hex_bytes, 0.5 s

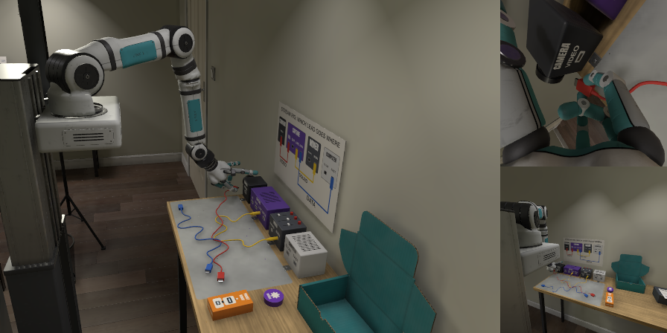R -40 695 1481, 56 76 34, -83 54 17, 91, tips 0 -124 124, 15 -7 146, -12 -17 93, -12 11 146, -112 -36 130. Base. Camera 745, 2 37 93, 100 -5 0

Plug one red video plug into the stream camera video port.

8F9777835924A0FA85847800800800800800800800800800800800800800800800800800800
